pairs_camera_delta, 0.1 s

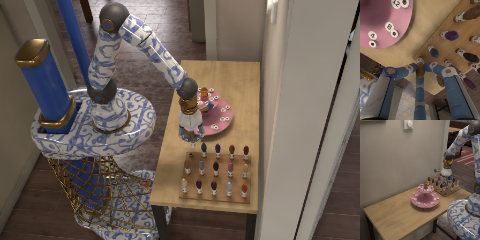R 47 65 1493, 9 68 72, 2 73 -69, 14, tips 0 -14 146, 13 8 146, -13 7 146. Base. Camera 2070, -9 -68 -73

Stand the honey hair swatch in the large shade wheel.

position x=+31 y=-41 z=+2 rotation rx=+0.1 ry=-0.1 rz=+0.1 grip=-13 thumb thumb_x=+0 thumb_y=+8 thumb_z=-4 index index_x=-10 index_y=-6 index_z=-6 middle middle_x=+10 middle_y=-6 middle_z=-6 | base forward=+0 left=+0 turn_left=+0.0
